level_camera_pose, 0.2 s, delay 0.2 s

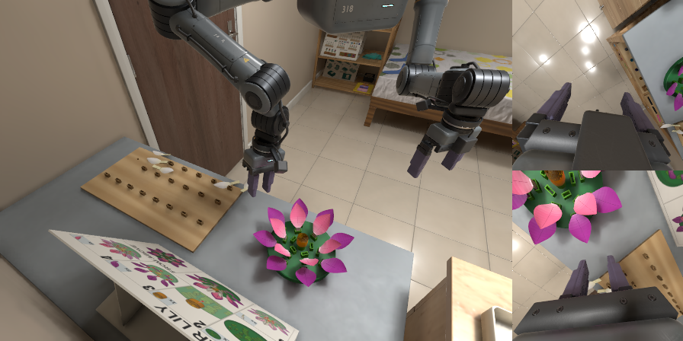R 0 499 476, -13 98 -12, -85 -17 -51, 36. L 436 430 477, 0 100 0, -97 0 -26, 94. Base. Camera 1421, -1 67 74, 100 2 0
R500625369487598488415483449036 L609607369500600500403500474094 B500500500

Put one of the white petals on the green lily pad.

R491627385494600498401495516031
